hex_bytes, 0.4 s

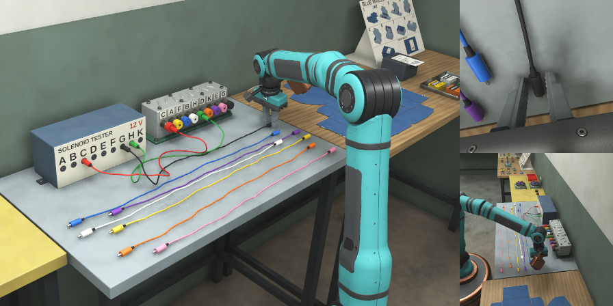R 192 849 1744, 12 98 13, -71 0 70, 22. Camera 865, 3 49 87, 100 -6 0

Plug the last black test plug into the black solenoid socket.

8027F97FE800800800FF1
